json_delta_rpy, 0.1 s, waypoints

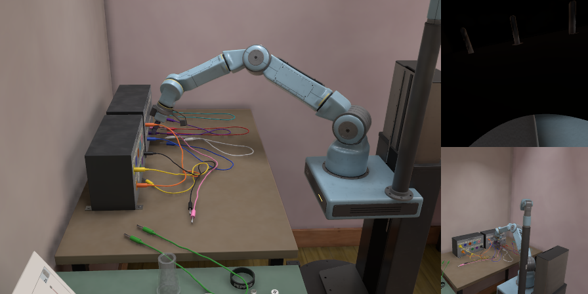R 767 -201 65, 42 0 -91, -1 -100 0, 20. Base. Camera 621 1401 748, -6 -90 -43, -100 7 1

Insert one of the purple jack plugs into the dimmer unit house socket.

{"arm": {"position": {"x": -15.9, "y": 2.1, "z": 34.0}, "rotation": {"roll": -0.2, "pitch": 0.2, "yaw": -0.1}}, "base": {"forward": 0.1, "left": 0.4, "turn_left": 0.0}}
